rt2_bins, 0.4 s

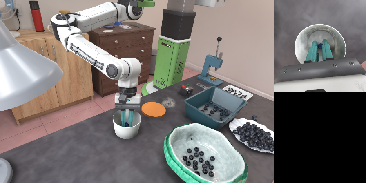R 622 391 40, 17 23 -96, 80 -60 -1, 16. Camera 937 796 509, -56 -64 -52, -77 63 7

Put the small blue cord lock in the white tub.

0 128 128 115 128 126 128 181
